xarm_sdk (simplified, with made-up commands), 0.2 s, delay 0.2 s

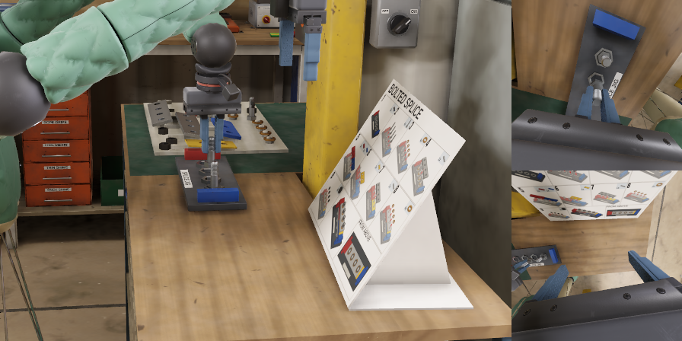R 605 -714 331, 0 0 -100, 0 -100 0, 110. L 554 -345 94, 0 2 -100, -100 3 1, 15. Camera 163 -1978 581, 27 91 -30, 96 -28 3
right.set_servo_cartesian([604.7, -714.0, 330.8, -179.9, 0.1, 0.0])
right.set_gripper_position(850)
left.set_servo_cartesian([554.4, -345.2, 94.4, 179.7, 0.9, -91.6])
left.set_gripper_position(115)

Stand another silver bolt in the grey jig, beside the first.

right.set_servo_cartesian([604.0, -712.2, 332.3, -179.9, 0.1, -0.1])
left.set_servo_cartesian([555.1, -343.7, 81.8, 180.0, 0.6, -91.4])
left.set_gripper_position(0)
